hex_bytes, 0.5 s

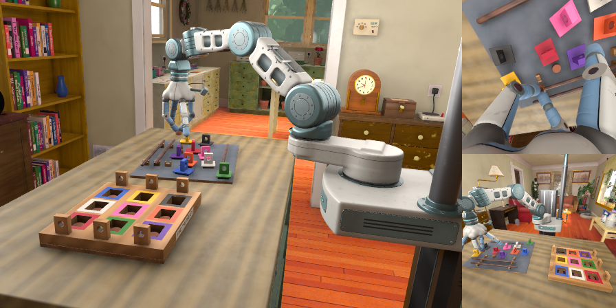R -169 309 1314, -1 100 0, -94 -1 -35, 0, tips 0 -9 157, 111 0 148, 0 9 157, -110 0 149. Base. Camera 396, 1 29 96, 100 -4 0

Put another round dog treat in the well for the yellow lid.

D1FA2C6FB809808751FFF8008008007FF8008038008008007E78007EF800800800
